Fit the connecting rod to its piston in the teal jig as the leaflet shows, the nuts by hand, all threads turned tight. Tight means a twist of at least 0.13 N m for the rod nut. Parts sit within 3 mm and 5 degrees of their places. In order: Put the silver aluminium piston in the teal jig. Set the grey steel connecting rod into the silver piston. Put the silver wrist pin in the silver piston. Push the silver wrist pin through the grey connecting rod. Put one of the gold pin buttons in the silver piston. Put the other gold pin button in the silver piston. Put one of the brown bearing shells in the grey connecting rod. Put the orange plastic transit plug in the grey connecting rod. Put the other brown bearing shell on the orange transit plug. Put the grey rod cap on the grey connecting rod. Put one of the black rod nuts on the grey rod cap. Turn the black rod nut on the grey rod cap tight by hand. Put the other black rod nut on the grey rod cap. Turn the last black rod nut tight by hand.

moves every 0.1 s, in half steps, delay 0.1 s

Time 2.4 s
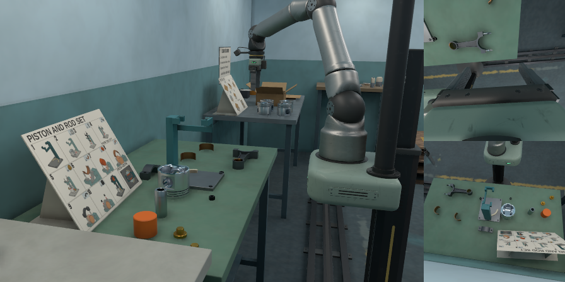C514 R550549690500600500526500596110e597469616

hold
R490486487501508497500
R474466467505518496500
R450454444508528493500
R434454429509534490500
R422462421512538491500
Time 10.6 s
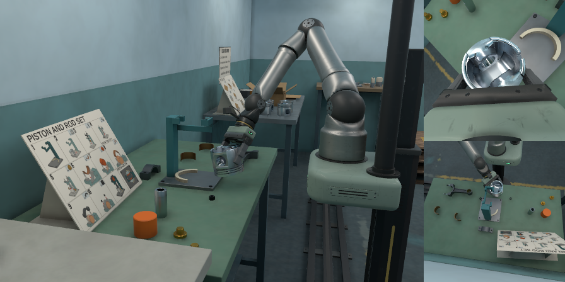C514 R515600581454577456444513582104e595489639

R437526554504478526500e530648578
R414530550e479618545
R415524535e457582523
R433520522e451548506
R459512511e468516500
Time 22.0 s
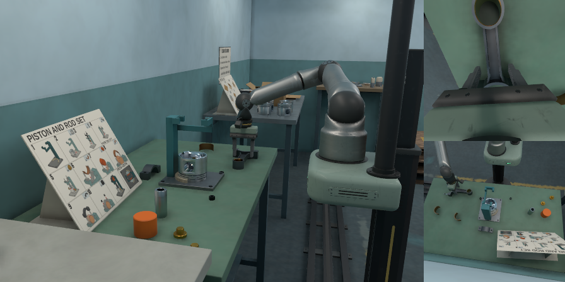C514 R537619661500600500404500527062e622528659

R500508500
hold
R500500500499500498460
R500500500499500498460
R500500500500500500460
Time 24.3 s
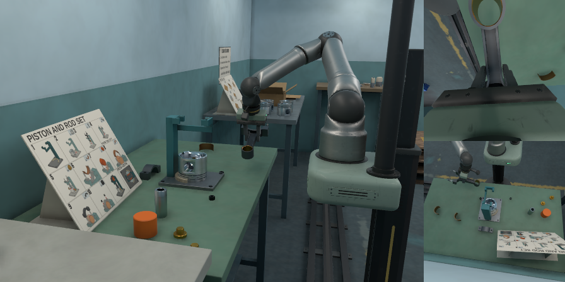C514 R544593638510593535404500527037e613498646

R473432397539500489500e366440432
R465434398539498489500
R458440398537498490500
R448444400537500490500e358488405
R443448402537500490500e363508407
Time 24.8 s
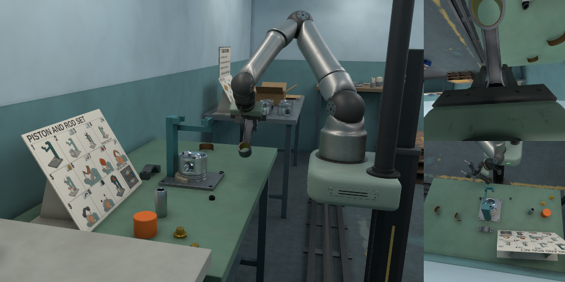C514 R538578613518576563404500527037e578483626

R433452406537500490500e372520402
R428454408537500490500
R426464421534498489500e409518383
R428470436531498490500e440496362
R422474449529500493500e462490347
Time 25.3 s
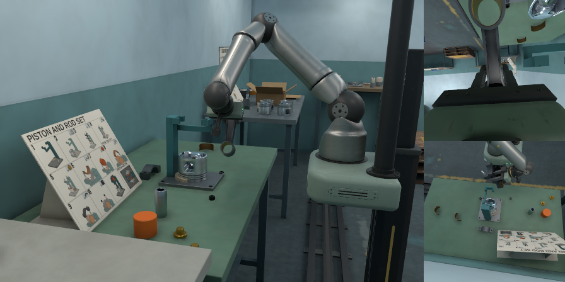C514 R518565585525545586404501527037e545487598

R409478460531500492500e468504345
R400482479533498491500e469524353
R397490516536498493500e465546387
R404498552536498493500e462560429
R437504576528498494500e470546462
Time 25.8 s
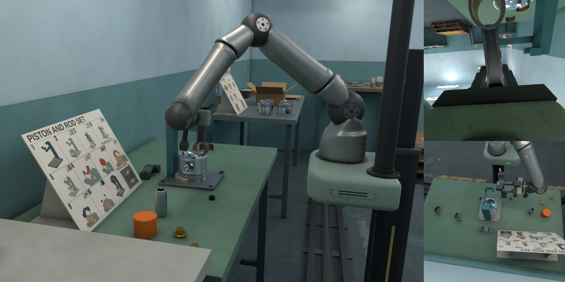C514 R493561578527515595404500528037e534493559

R474504581518500495500e488520479
R501502579510500498500e502500484
R512502568e508492488
R512498542e506492493
hold
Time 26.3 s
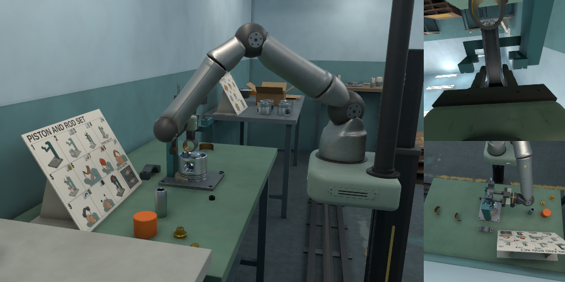C514 R485563596527500596404500527037e531498552

hold
hold
R501494504
hold
hold
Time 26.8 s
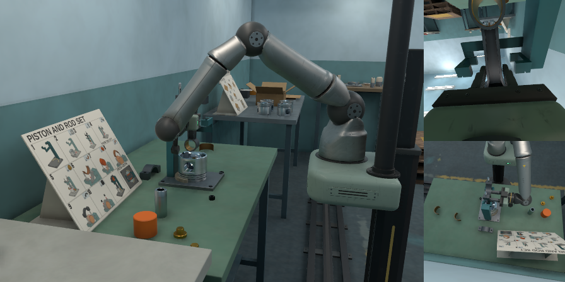C514 R486563599527500596404500527037e531497552

R501496504
hold
R503494501504500499500
hold
hold
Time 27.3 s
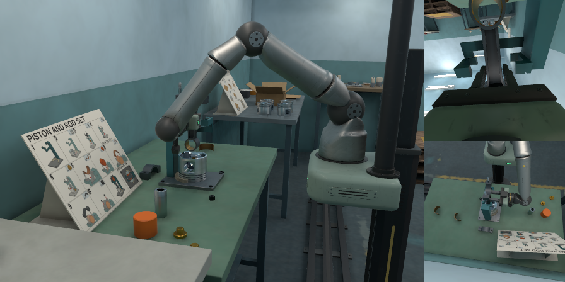C514 R486563599527499596404500527037e531497552

R503506501500498500500
R503516501e497508486
R503522501e495516476
R502524499e493520481
R502526499
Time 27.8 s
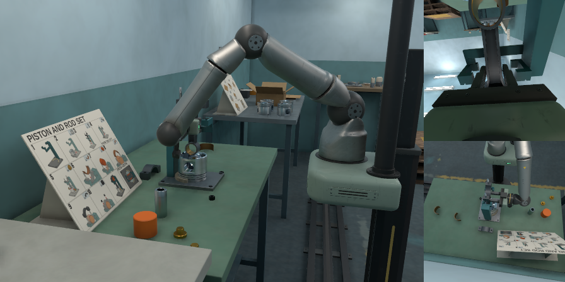C514 R486568600526499596404500526037e531499549

R500530500
R500534500
R500534500
R502534499
R502530499
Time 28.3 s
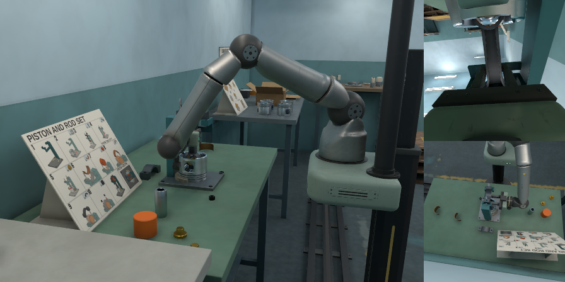C514 R486578600527500596404500527037e527506548

R500516500
R500502500
hold
hold
R502502499500500500513
hold
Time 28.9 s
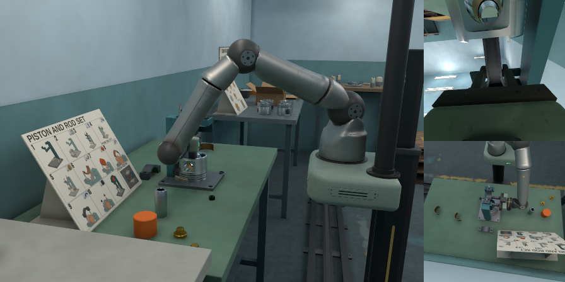C514 R486582600526499596404500526037e525510548

hold
hold
R495500482
R486500452
R478504421490500502500
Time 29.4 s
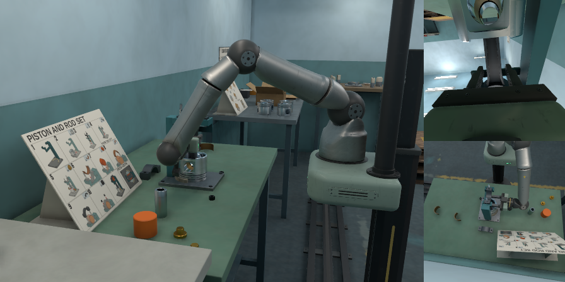C514 R486582597527499596404500527050e525510547

R473510397475500508500
R470512383465500509503
R469512377463500510500
R469512377461500511500
R469514375459500511500
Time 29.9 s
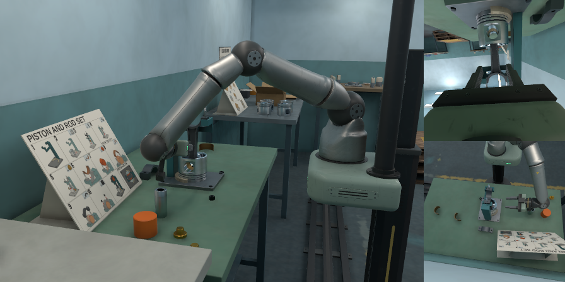C514 R478585566526527593404500527053e527511539

R466518374459500511504
R466520374461500511500
R469528375461500511500
R469538377461500511500
R471544393463500510500
